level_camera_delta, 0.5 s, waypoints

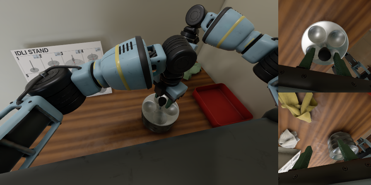R 170 358 430, -28 92 -29, 74 1 -67, 70. L 95 368 236, 0 100 1, 59 0 -81, 50. Base. Camera 562, 0 80 60, 100 0 0

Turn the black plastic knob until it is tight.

R500500500500500500499 L500500500500431500500 B500500500
